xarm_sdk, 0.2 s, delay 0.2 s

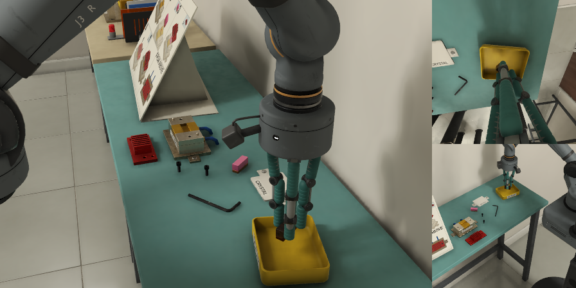R 563 -4 64, 0 0 -100, 58 -81 0, 23. Base. Camera 297 -572 550, 23 84 -49, 96 -27 -2
arm.set_servo_cartesian([563.2, -4.2, 64.4, 180.0, 0.4, 35.7])
arm.set_gripper_position(150)
base.move(0.0, 0.0, 0.0)

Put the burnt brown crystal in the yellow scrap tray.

arm.set_servo_cartesian([568.3, -9.1, 31.6, 180.5, 0.3, 35.8])
arm.set_gripper_position(114)
base.move(-0.2, 0.0, 0.0)
